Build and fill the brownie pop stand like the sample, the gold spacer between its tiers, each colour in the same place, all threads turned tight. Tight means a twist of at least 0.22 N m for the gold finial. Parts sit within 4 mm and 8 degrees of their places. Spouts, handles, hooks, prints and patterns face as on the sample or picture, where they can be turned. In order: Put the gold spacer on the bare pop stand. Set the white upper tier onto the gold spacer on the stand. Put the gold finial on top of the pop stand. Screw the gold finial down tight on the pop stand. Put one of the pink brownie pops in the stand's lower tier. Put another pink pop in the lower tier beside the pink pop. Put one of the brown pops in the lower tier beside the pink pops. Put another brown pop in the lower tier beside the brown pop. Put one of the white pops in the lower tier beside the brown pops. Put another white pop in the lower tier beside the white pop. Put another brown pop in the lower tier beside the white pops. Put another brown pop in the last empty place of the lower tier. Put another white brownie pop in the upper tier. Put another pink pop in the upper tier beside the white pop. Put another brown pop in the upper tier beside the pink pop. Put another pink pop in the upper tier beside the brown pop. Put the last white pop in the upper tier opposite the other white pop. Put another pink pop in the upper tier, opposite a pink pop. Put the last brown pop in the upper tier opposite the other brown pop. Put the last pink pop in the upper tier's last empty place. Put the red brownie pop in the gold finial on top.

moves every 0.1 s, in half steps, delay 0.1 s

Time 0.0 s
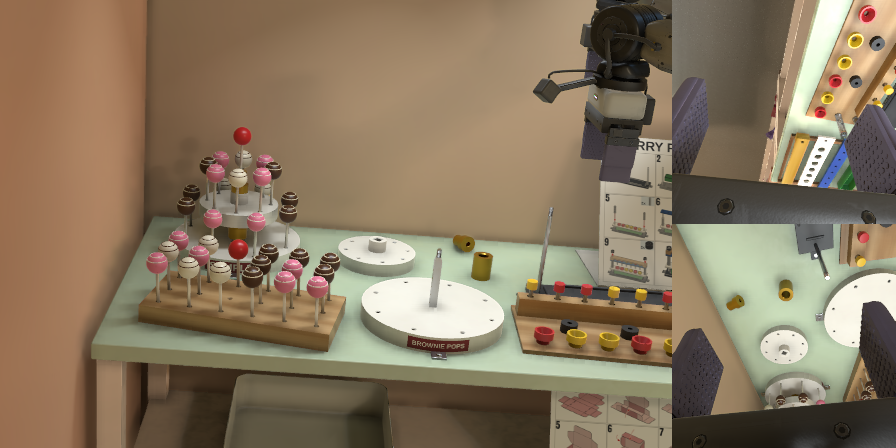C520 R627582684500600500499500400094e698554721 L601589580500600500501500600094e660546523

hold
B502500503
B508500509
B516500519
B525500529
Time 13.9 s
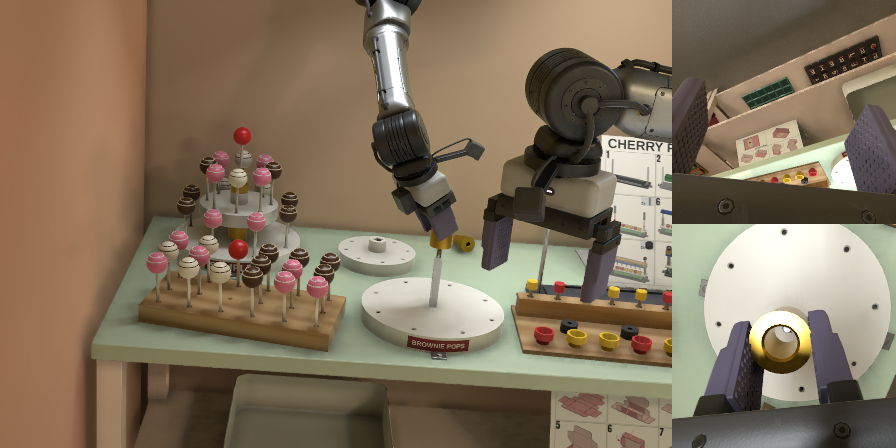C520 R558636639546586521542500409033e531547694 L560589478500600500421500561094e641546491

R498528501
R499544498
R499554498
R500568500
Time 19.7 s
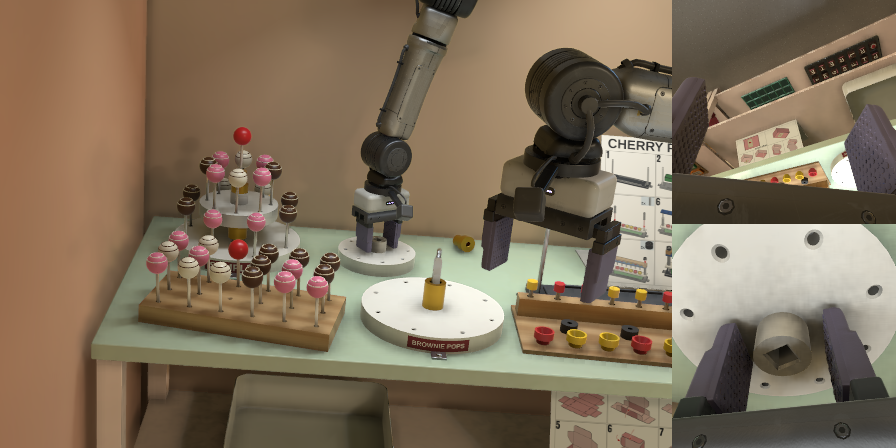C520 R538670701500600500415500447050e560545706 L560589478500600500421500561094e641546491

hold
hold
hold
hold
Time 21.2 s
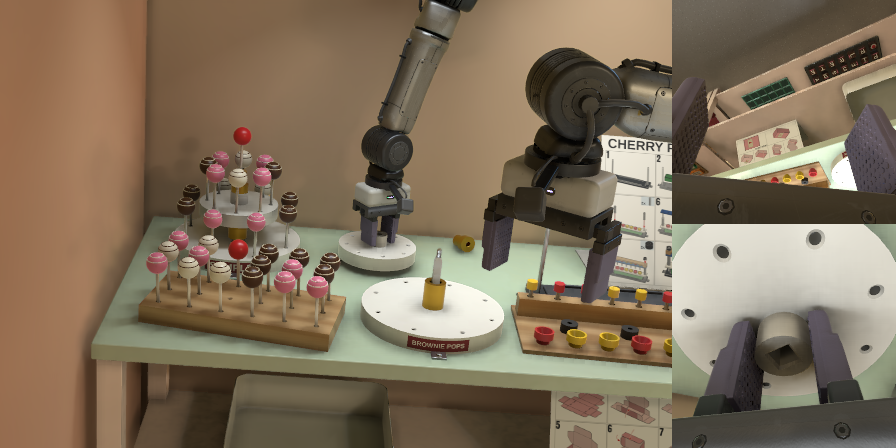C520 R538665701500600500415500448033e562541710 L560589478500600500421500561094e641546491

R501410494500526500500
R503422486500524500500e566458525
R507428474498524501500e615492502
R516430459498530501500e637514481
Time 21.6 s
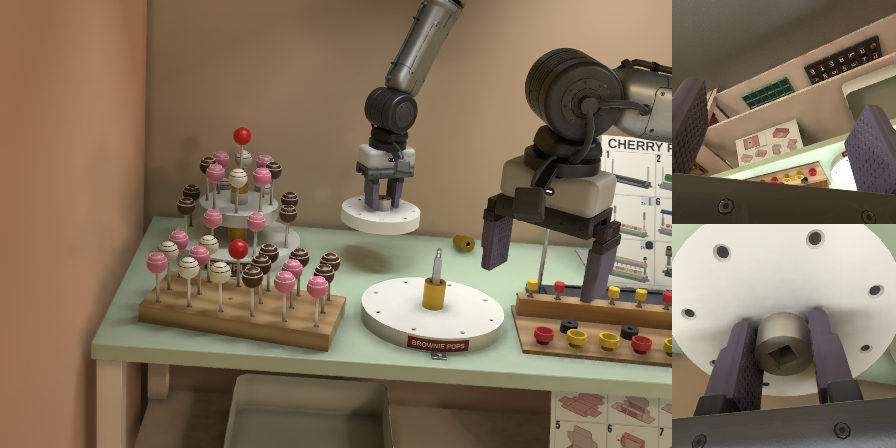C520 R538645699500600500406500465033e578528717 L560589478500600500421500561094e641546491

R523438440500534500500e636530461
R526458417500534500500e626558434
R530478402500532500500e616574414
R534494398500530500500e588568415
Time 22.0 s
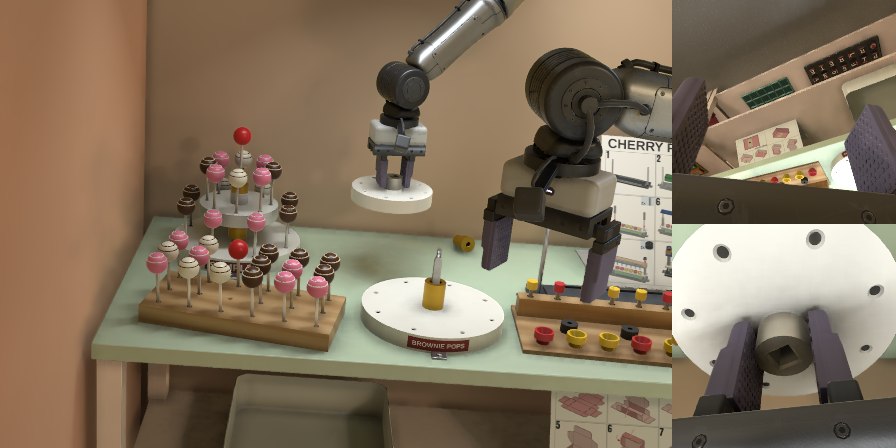C520 R543634686500600500401500488033e605538705 L560589478500600500421500561094e641546491

R533500399500528500500e563554424
R531500400498528501500e551546427
R533500399498528501500e548542427
R534500398500524500500e544538424
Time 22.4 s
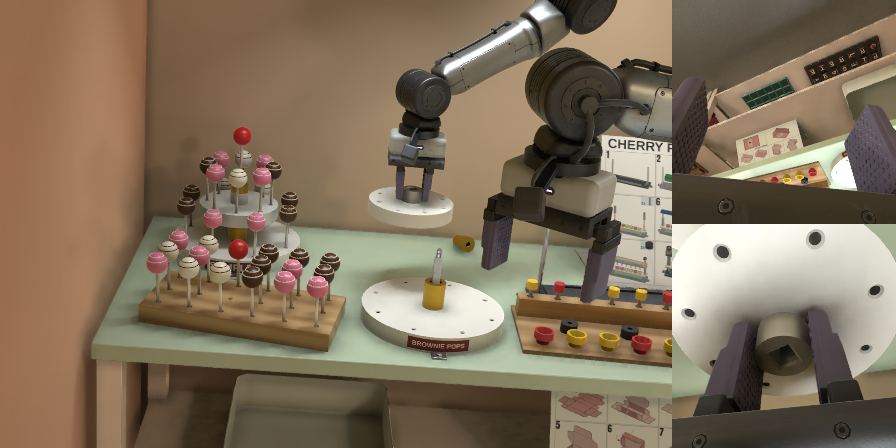C520 R550633665500600500400500509033e617549689 L560589478500600500421500561094e641546491

R533500399500522500500e534532431
R530502405500520500500e527526438
R527504419499520498500e516520454
R519508445497520499500e507512474
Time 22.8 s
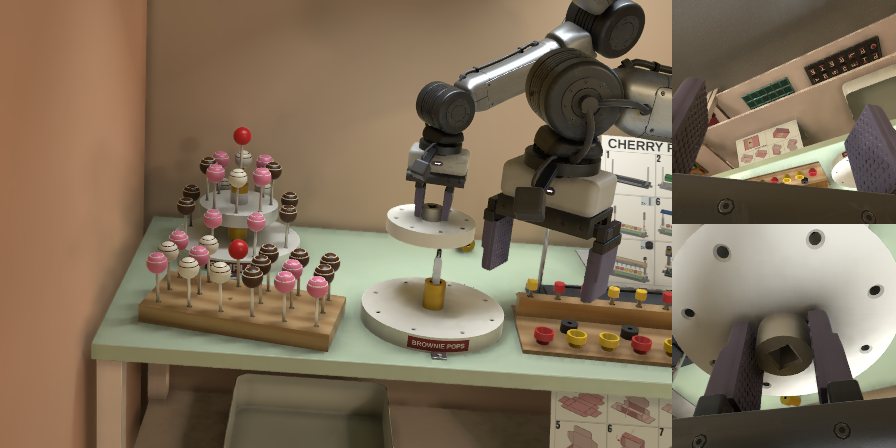C520 R556634646500600501403500523033e623553679 L560589478500600500421500561094e641546491

R509510473500516500500e501508487
R504506491500510500500e500504496
hold
hold
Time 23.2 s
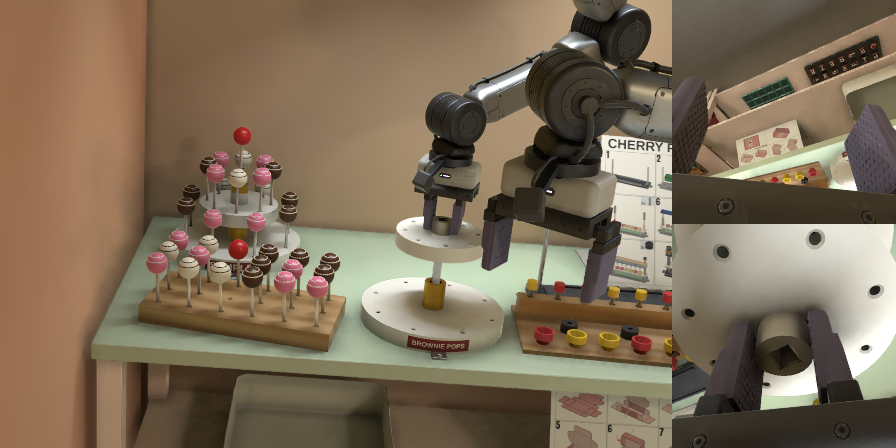C520 R558636638500600500406500534033e623556674 L560589478500600500421500561094e641546491

hold
hold
R499512503
R499526503
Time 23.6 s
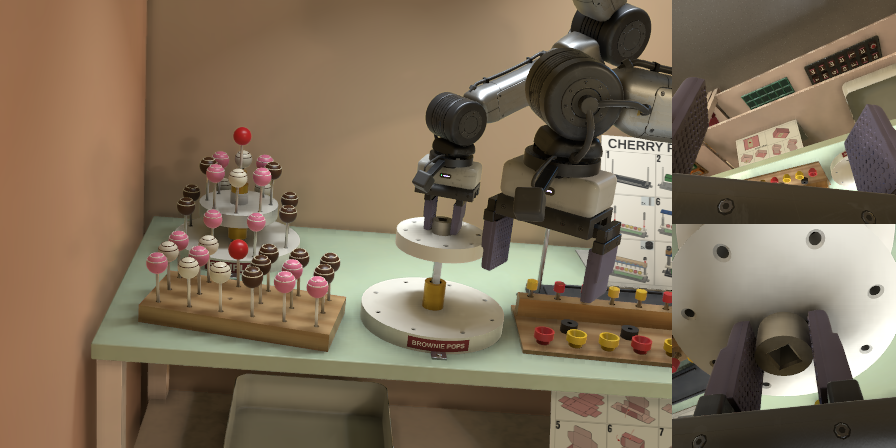C520 R558637639500600500406500534033e623556675 L560589478500600500421500561094e641546491

R498532501
R500532500
R500540500
R500546500
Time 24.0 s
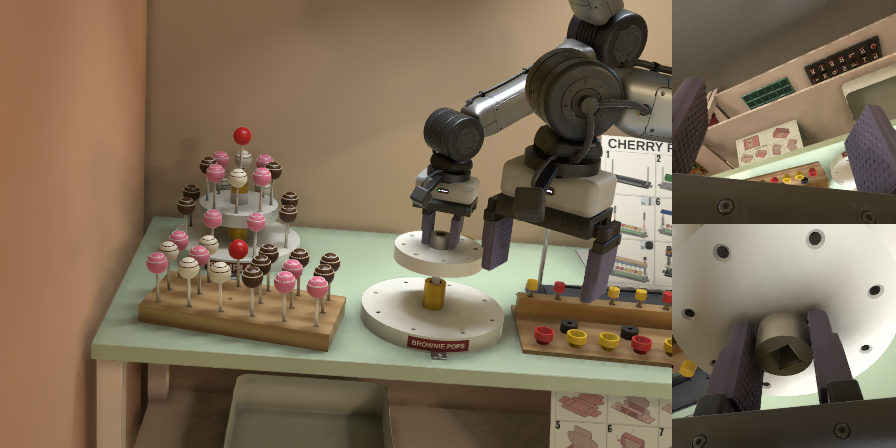C520 R558644639500600500406500534033e621558673 L560589478500600500421500561094e641546491

R500542500e484514494
R500532500e486512497
R500518500e492506498
Re497502499
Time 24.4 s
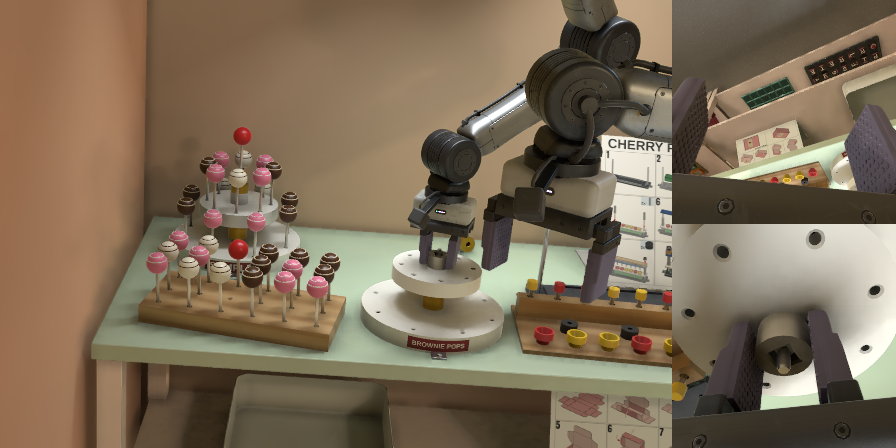C520 R558652639500600500406500534033e619561671 L560589478500600500421500561094e641546491

hold
hold
R500500500500500500515
hold
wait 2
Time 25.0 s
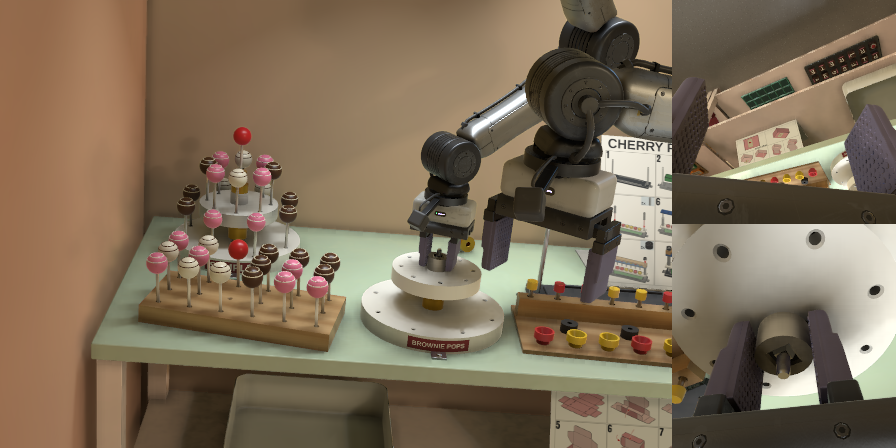C520 R558652639500600500406500534039e619561671 L560589478500600500421500561094e641546491

hold
hold
R500496500500500500496
R502470503500496500500
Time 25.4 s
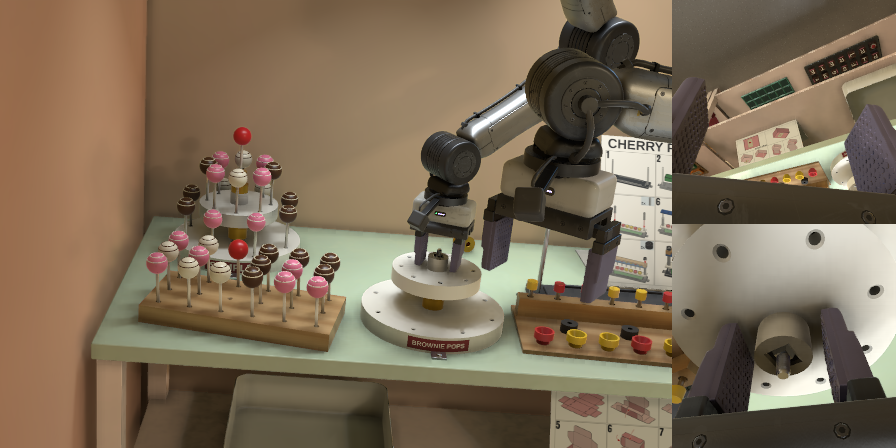C520 R558652639500600500406500534048e619561671 L560589478500600500421500561094e641546491

R505448516500490500500
R515460550500484500500
R525488584500478500500e501448573
R533512604500476500500e492444581
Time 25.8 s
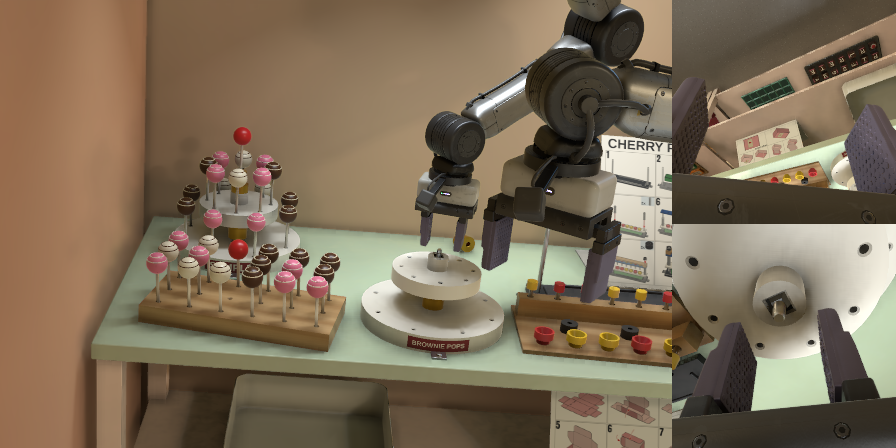C520 R561645648500600500403500524044e621553681 L560589478500600500421500561094e641546491

R533520607500476500500e486446575
R533524604500476500500e481450567
R533524604500476500500e475452561
R533524604500476500500e470456557
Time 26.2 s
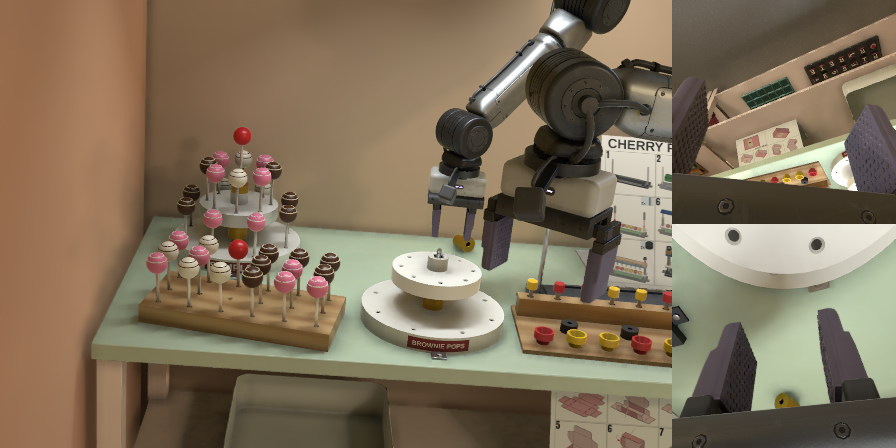C520 R567649667500600500400500509044e618545692 L560589478500600500421500561094e641546491

R533524604500478500500e465460553
R533524604500478500500
R533524604500476500500
R532524603500476500500
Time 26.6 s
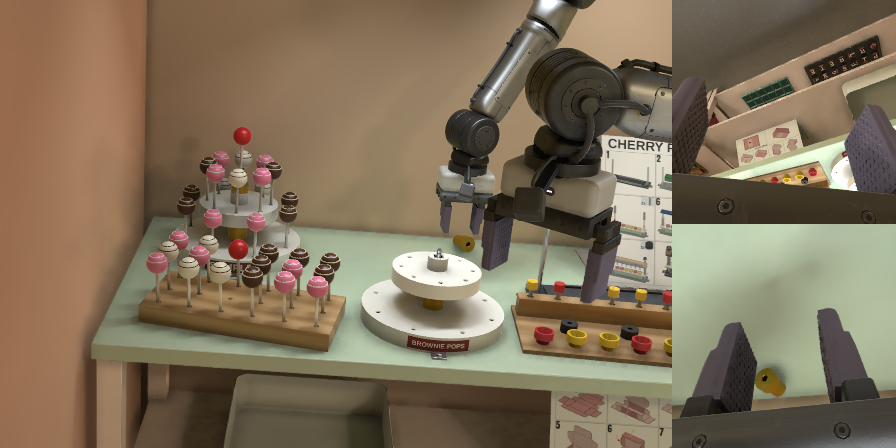C520 R574654689500600500400500492044e611536703 L560589478500600500421500561094e641546491

R533524604500476500500
R532524603500478500500
R530524599502480499500
R523524578502482499500
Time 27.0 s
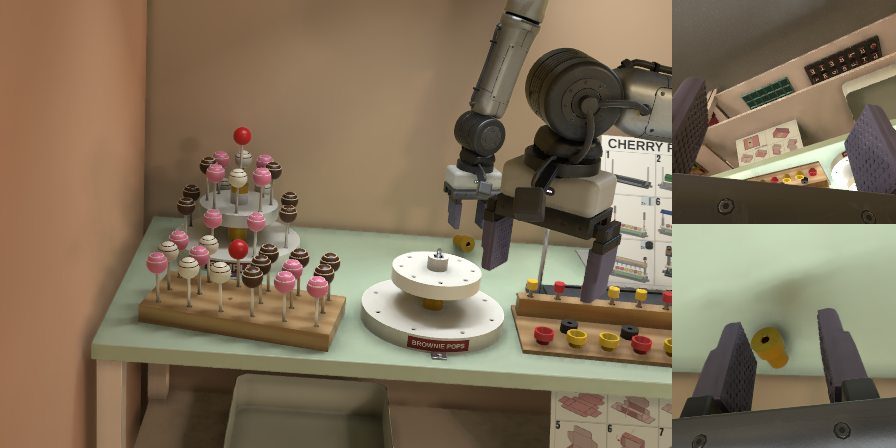C520 R582660713500600500404500474044e593532713 L560589478500600500421500561094e641546491

R514524552500486500500
R506516525500492500500
R501506509
hold
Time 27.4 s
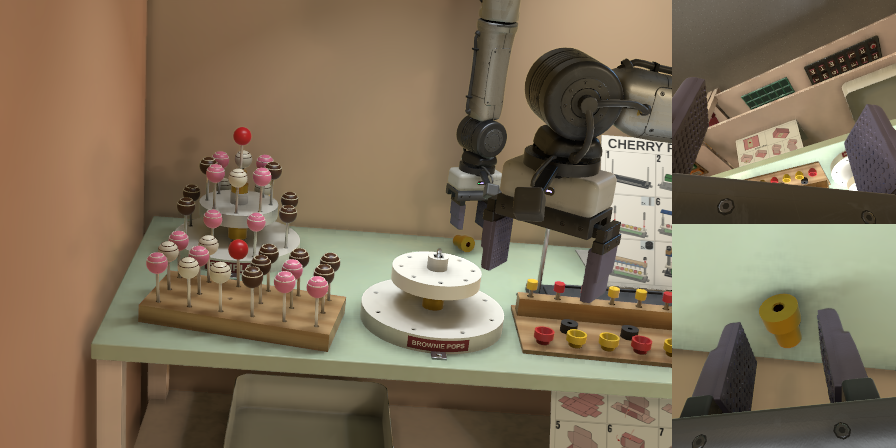C520 R583663721499600500406499467044e584535713 L560589478500600500421500561094e641546491

hold
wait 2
R502500499
hold
R502500499
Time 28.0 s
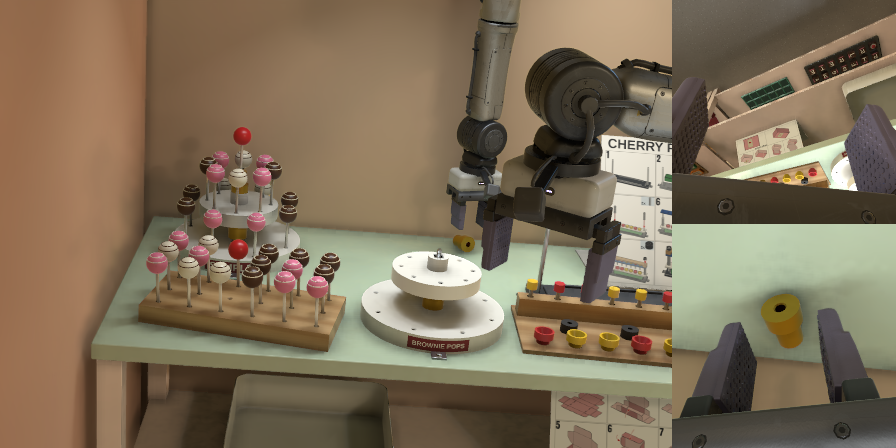C520 R584663721500600500406500467044e584535713 L560589478500600500421500561094e641546491

hold
hold
hold
R502518499500494500500
R504536500500488500500
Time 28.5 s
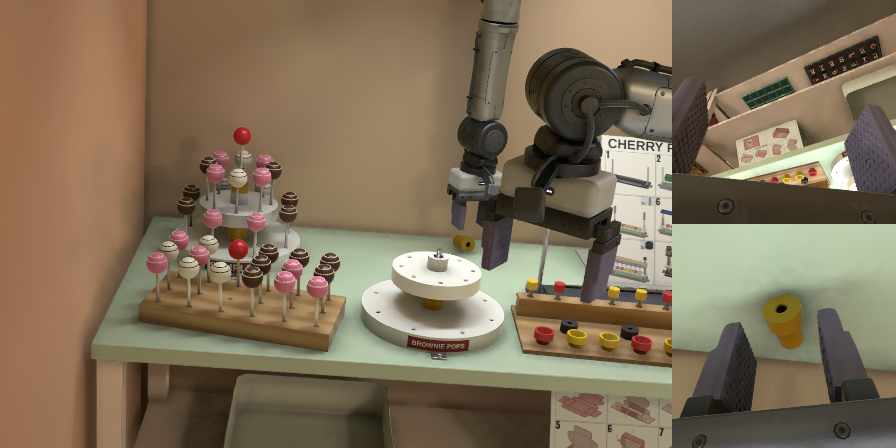C520 R584663721500600500406500467044e584535713 L560589478500600500421500561094e641546491

R503544498500490500500
R503540501
R501540502500498500500
R498536501
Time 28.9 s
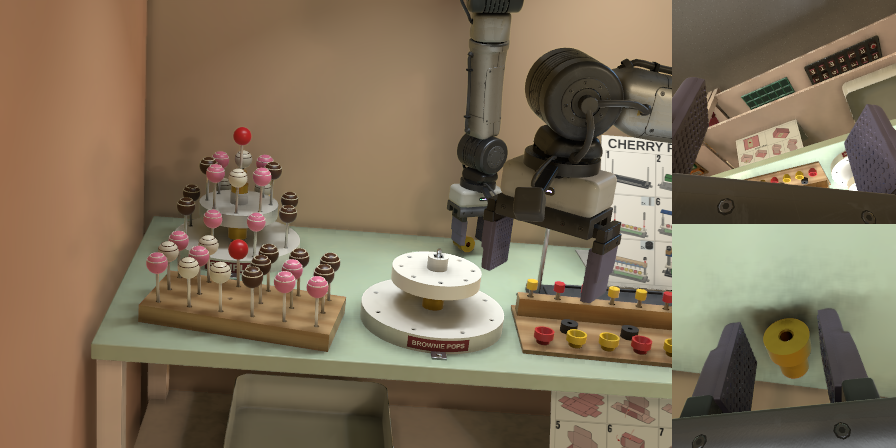C520 R585672720500600500408500462044e579544708 L560589478500600500421500561094e641546491

R498522501
hold
R501500502
R502500499500500500479
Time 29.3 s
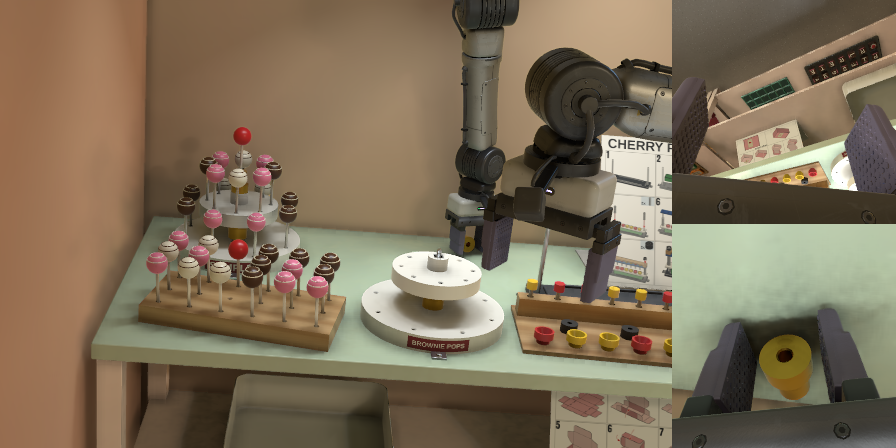C520 R585676721500600500408500461044e575550703 L560589478500600500421500561094e641546491

hold
R500500500
hold
hold
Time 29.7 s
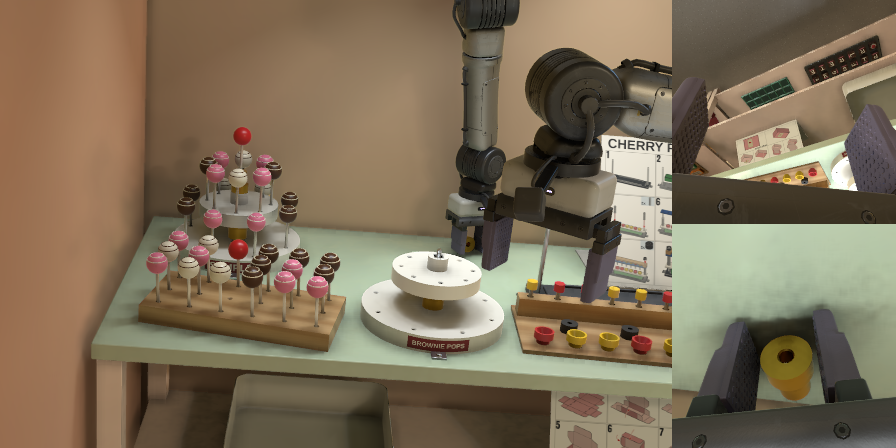C520 R585676721499600500408499461034e575550703 L560589478500600500421500561094e641546491

hold
hold
hold
R502482499500500500490
R502466499500498500500
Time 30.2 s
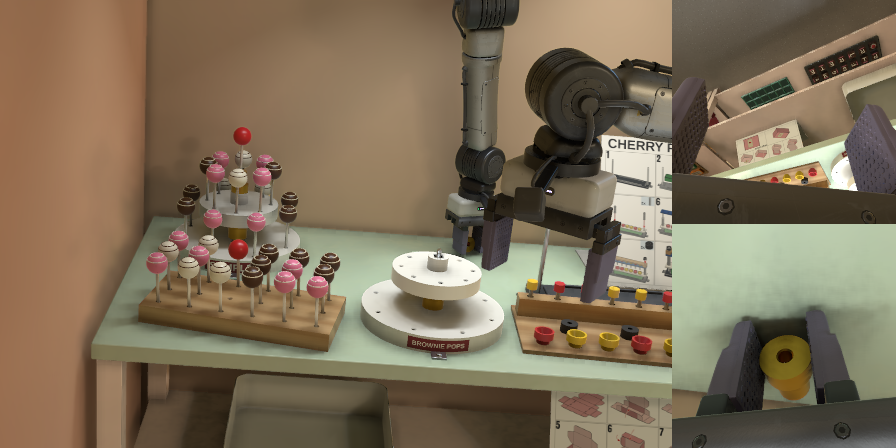C520 R585676720499600500408499461031e575550703 L560589478500600500421500561094e641546491

R501468502500486500500
R497484495500470500500
R492494488500462500500
R492496484500462500500
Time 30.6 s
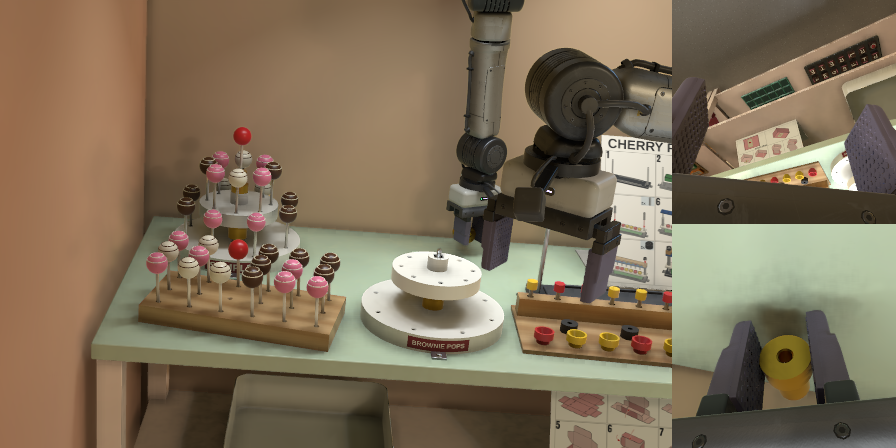C520 R584670719500600500416500445031e580543709 L560589478500600500421500561094e641546491

R489498479500462500500
R487500473500462500500
R485502469500460500500
R483502466500462500500
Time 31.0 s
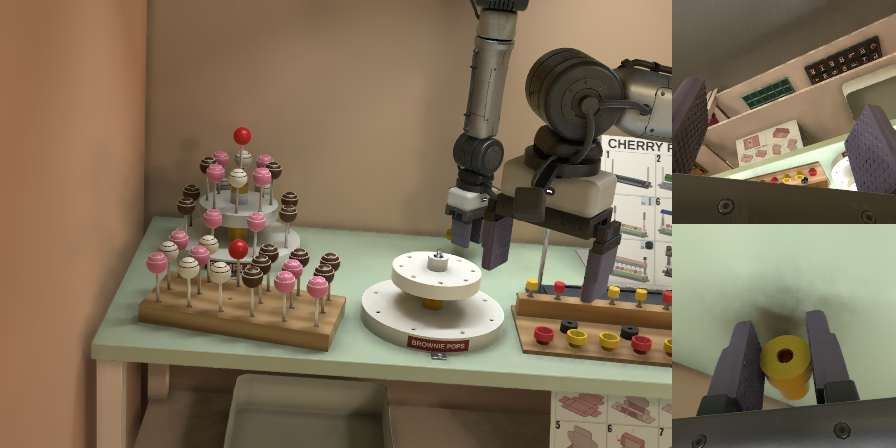C520 R582670715500600500432500427031e583542709 L560589478500600500421500561094e641546491

R483504466500462500500
R486502471500462500500
R487502475500460500500
R488502474500460500500
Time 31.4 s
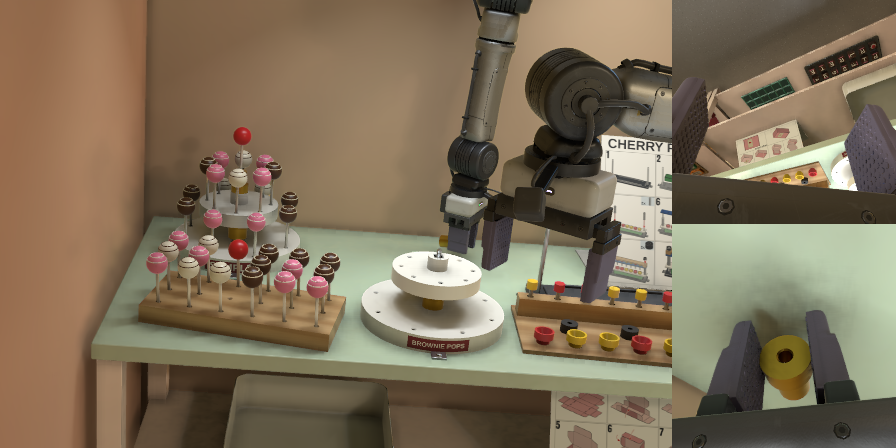C520 R579671708500600500459500409031e584543708 L560589478500600500421500561094e641546491

R486504471500462500500
R485504469500462500500e483504499
R485504469500462500500e478506500
R484504472500462500500e480506498
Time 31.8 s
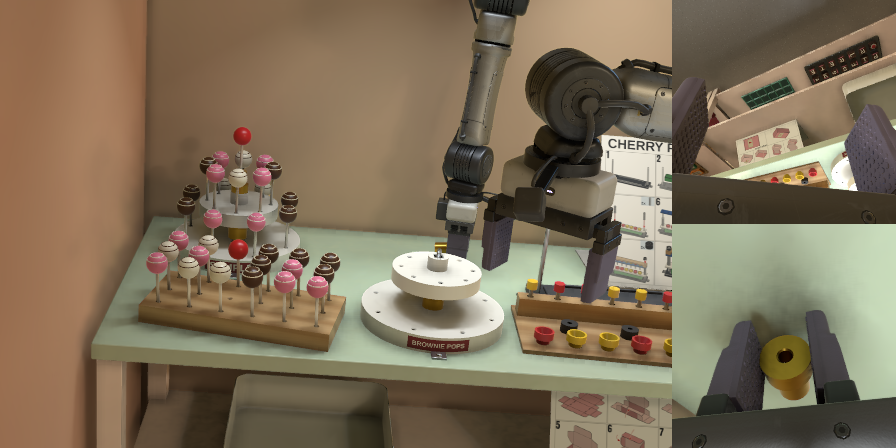C520 R576672702500600500483500402031e583544708 L560589478500600500421500561094e641546491

R487506473499462498500e483508496
R488508477500460500500e482508495
R491508482500460500500e482508495
R495508489500462500500e482508495
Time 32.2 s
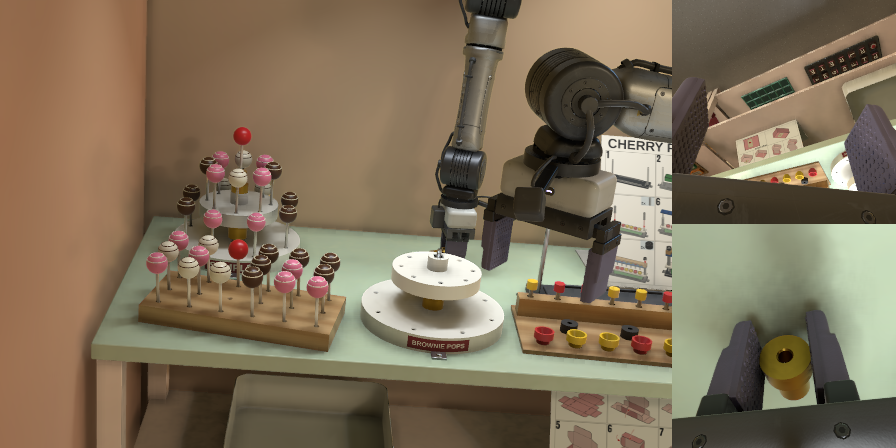C520 R573673697500600500511500401031e579545707 L560589478500600500421500561094e641546491

R496512493500468500500
R498512497500474500500
R500508500500484500500
hold
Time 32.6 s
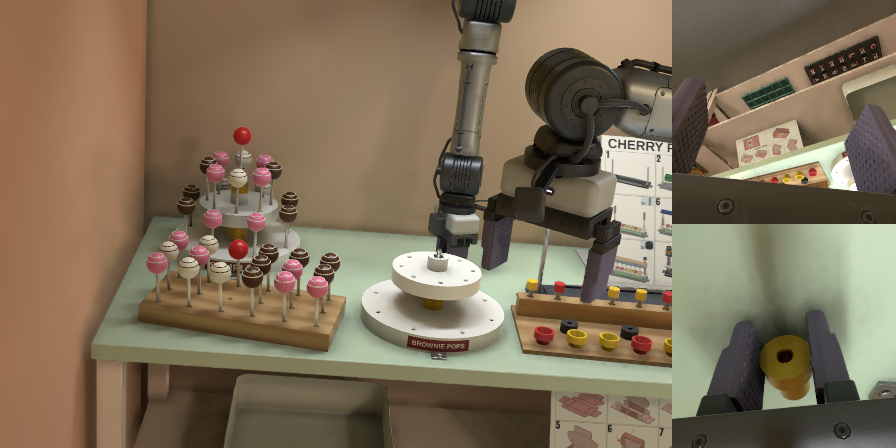C520 R573675696500600500533500406031e575548705 L560589478500600500421500561094e641546491

R500500500
hold
R500500500500500500513
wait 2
R500500500
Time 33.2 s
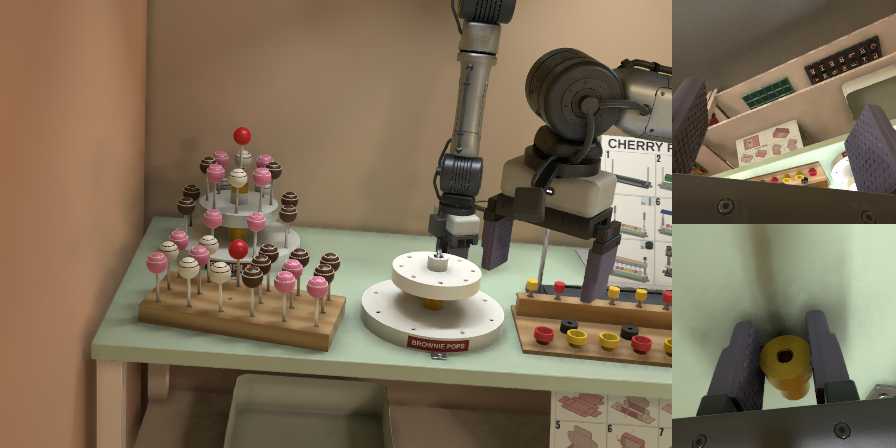C520 R573675696500600500534500406038e575548705 L560589478500600500421500561094e641546491

hold
hold
R500498500
R500482500
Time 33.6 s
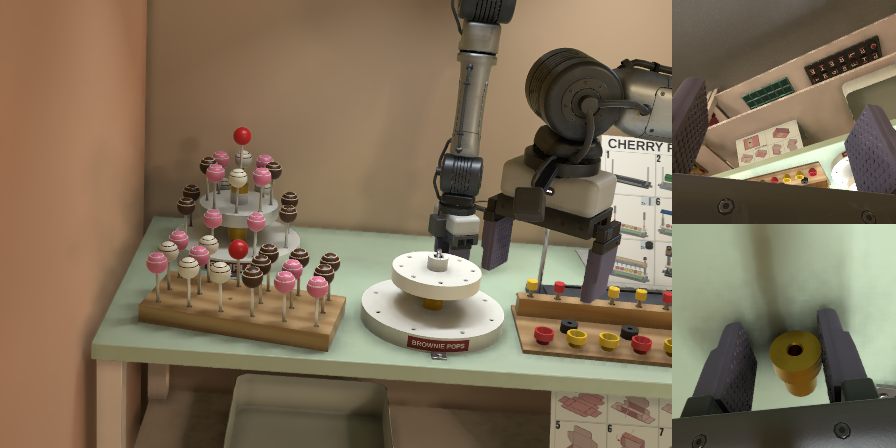C520 R573675696500600500534500406044e575548705 L560589478500600500421500561094e641546491

R500466500501500497500
R500466500503500486500
R502478499507500474504
R499484498511500469500
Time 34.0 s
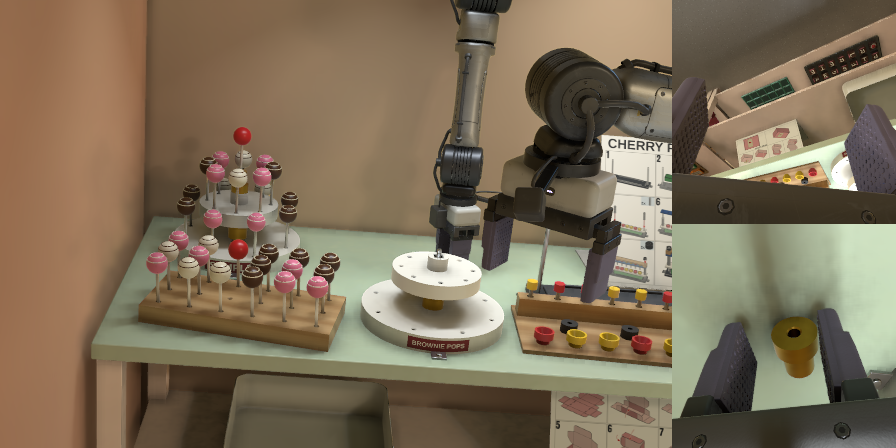C520 R573670696506600502534500406044e566543709 L560589478500600500421500561094e641546491

R500486500513500465500
R497486499512500464500
R490486499512500464500
R486488500513500465500
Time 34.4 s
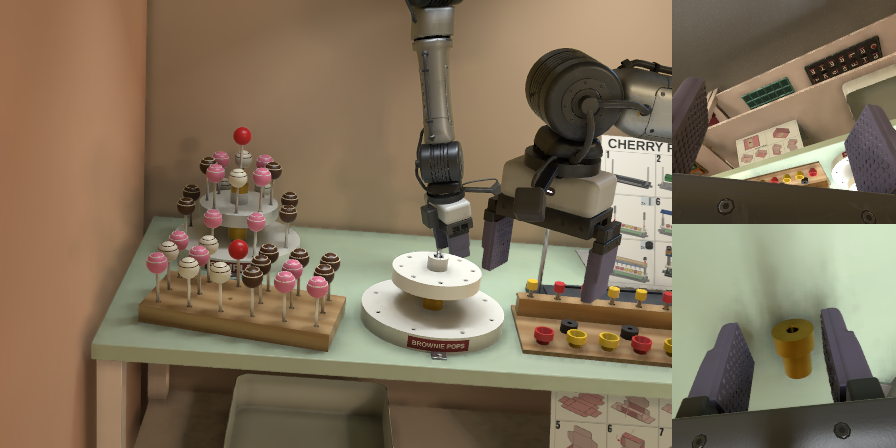C520 R573667695527596509534499406048e548543705 L560589478500600500421500561094e641546491

R483488499515500464500
R478490495513500465500
R476490492513500465500
R479492492512500464500
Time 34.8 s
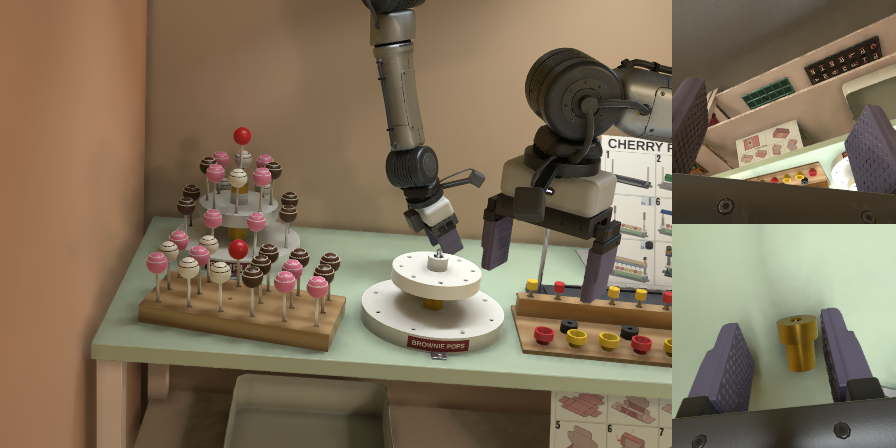C520 R570665695549585518533500406048e532545696 L560589478500600500421500561094e641546491

R480492491512500464500
R486494492512500466500
R491496494512500466500
R496502498511500472500
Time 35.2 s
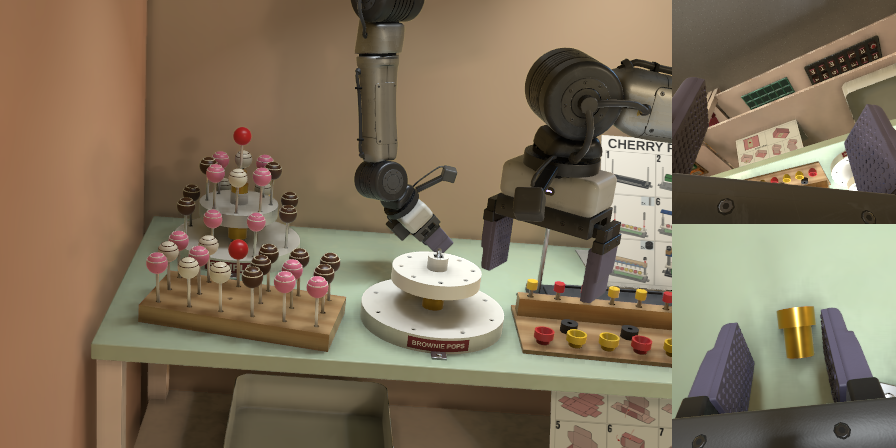C520 R565663693571566525534500406048e531552688 L560589478500600500421500561094e641546491

R499506498508500479500
R501506502504500488500
hold
hold
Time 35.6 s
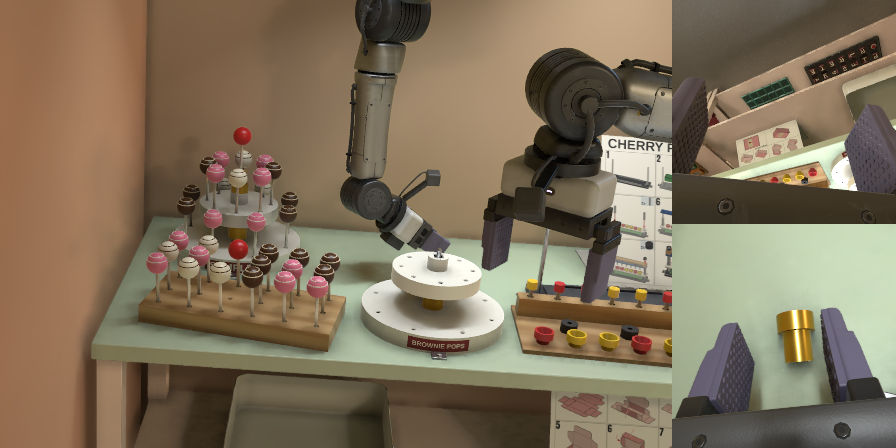C520 R565664693579554528533500406048e533557684 L560589478500600500421500561094e641546491

hold
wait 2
R498498501
hold
hold
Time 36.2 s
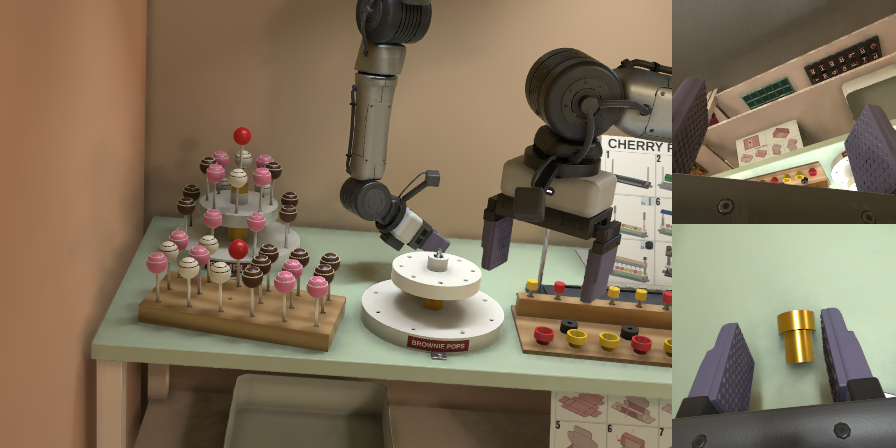C520 R565664693579554528533500406048e533557684 L560589478500600500421500561094e641546491

hold
R518520498500504500500
R531538497500506500500
R539548499500506500500
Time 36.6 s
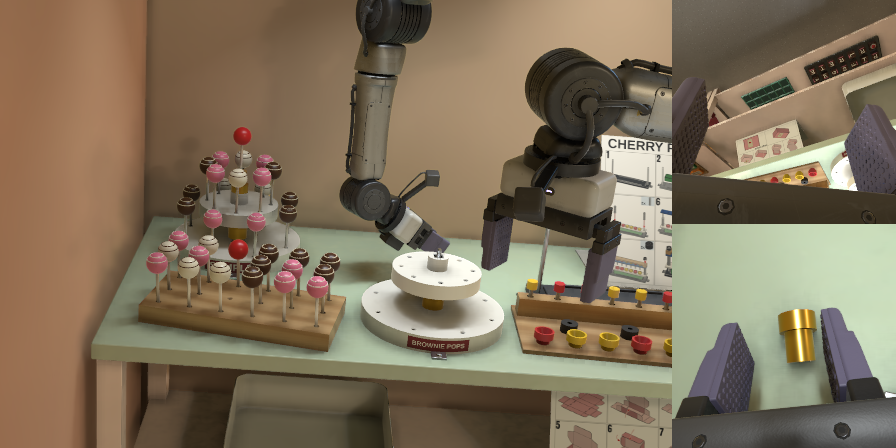C520 R566665693579555527532500405048e534558683 L560589478500600500421500561094e641546491

R528542503
R516526506
hold
hold
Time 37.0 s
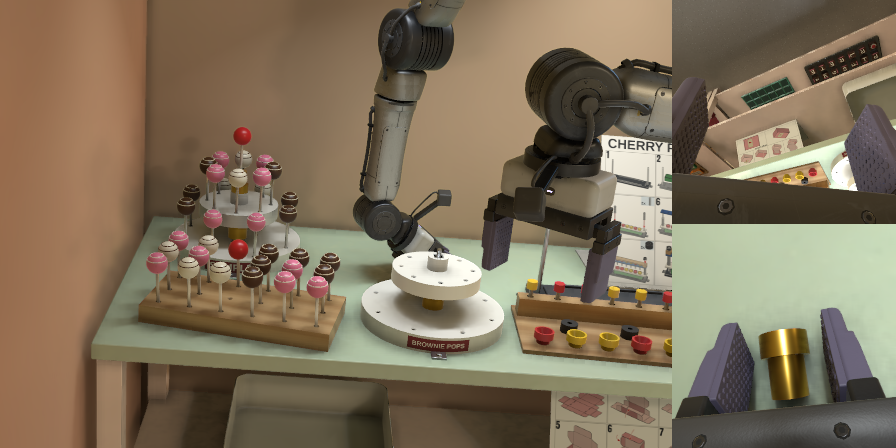C520 R572673694580554525530500405048e544567676 L560589478500600500421500561094e641546491

R500500500500500500475
R502500499
hold
hold
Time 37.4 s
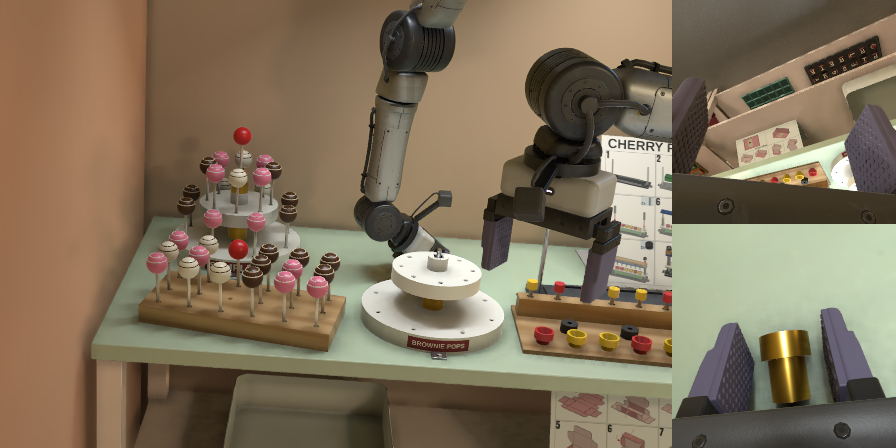C520 R572673694580554525530500405048e544567676 L560589478500600500421500561094e641546491

hold
hold
hold
hold
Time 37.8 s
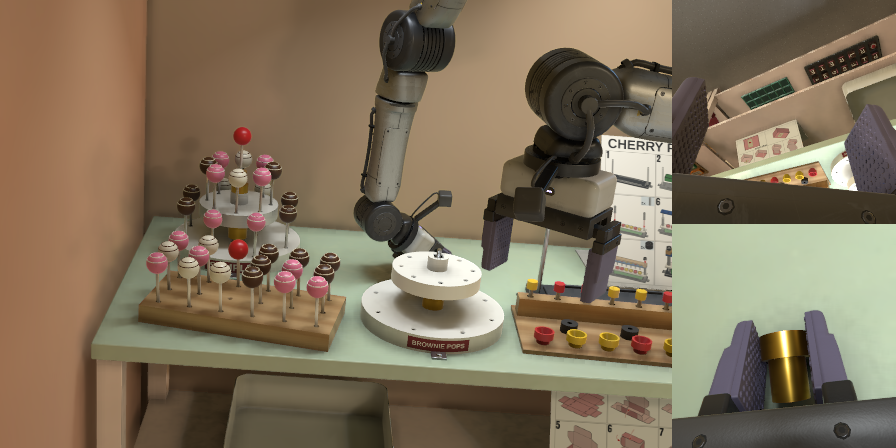C520 R572673694580554525530500405029e544567676 L560589478500600500421500561094e641546491

R500500500500500500492
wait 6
R498478501499498503500
R498454501497498507500
R494440506489496516500
R496442500483494525500e440412566
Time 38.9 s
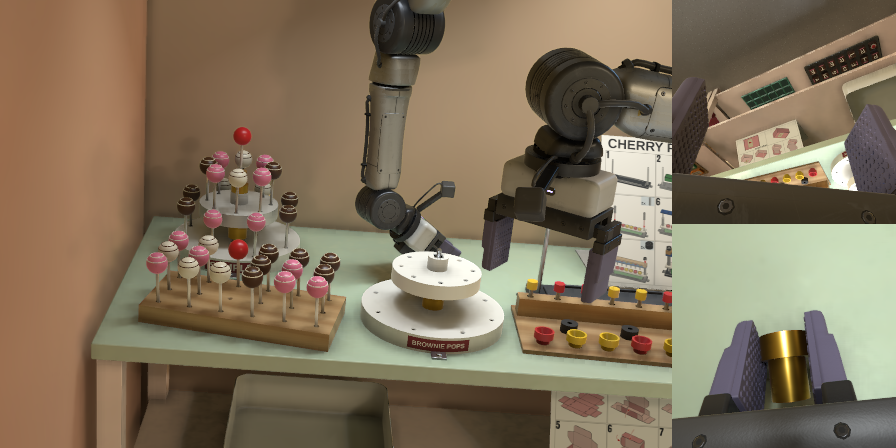C520 R572667694578558526531500405029e539561683 L560589478500600500421500561094e641546491

R497446495481492529500e442416551
R494450490481492529500
R494454487481492529500
R494458483479492530500
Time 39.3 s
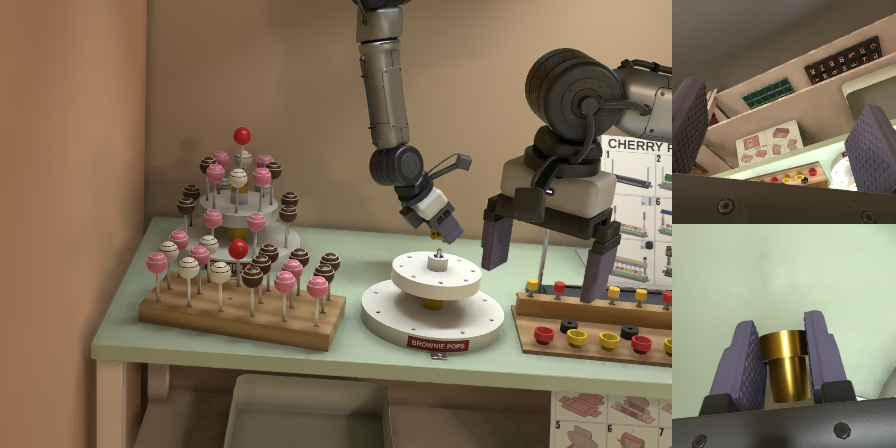C520 R571656693562576521538494408029e528544694 L560589478500600500421500561094e641546491

R494464475479492530500
R494466473479492530500
R493470467479492530500
R491474463479492530500
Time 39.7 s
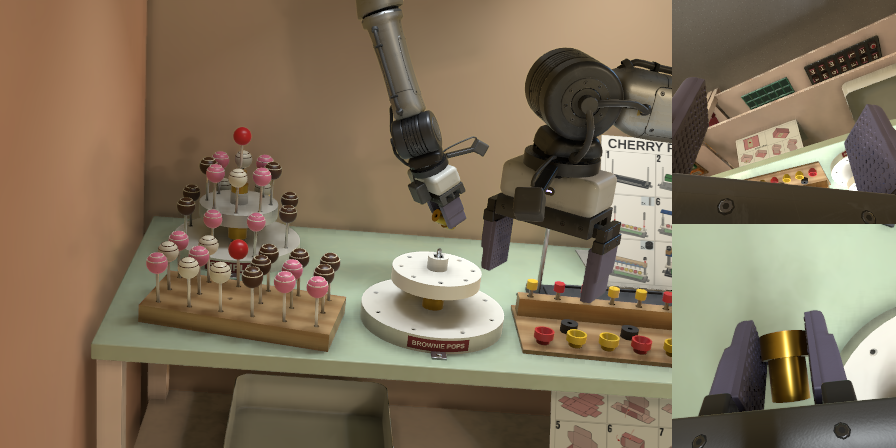C520 R569649687543590511545490411029e524533699 L560589478500600500421500561094e641546491

R489480457480492532500
R487484454480492532500
R487488449480492532500
R484490446481490533500
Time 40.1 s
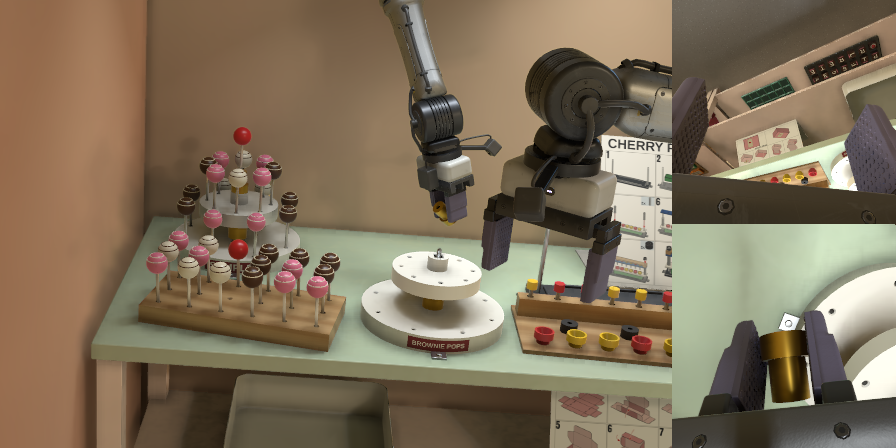C520 R567644678522598499552487416029e532527708 L560589478500600500421500561094e641546491

R487492442481490533500
R486494440480492532500
R485494439482492531500e573516515
R486494438482492531500e572520509
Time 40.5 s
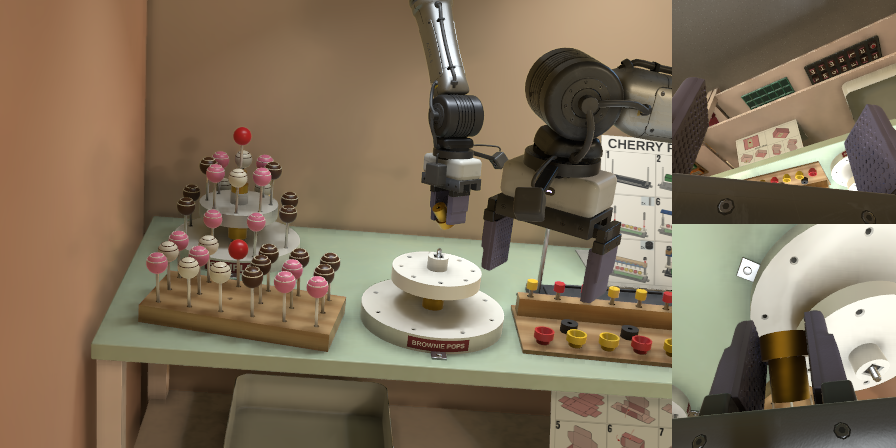C520 R564642666500599486560489421029e547528714 L560589478500600500421500561094e641546491

R487492428482492531500
R487492420482492531500
R486494421479492530500
R485498431479492530500
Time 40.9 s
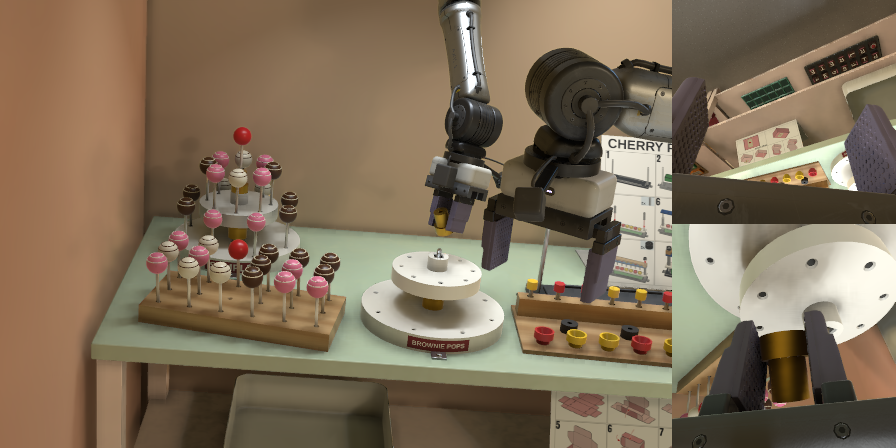C520 R561641650480594472567493426029e562533715 L560589478500600500421500561094e641546491

R488500448480492532500
R492502458480492532500e606524480
R496508474482492528500e610522472
R497512488487494520500e612518464
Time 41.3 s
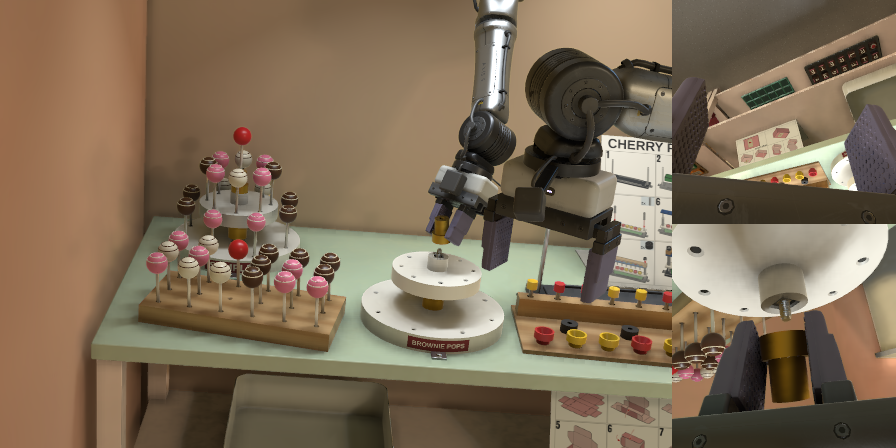C520 R558641639461581456573498431029e587540710 L560589478500600500421500561094e641546491

R501510497493496512500e578510474
hold
hold
hold
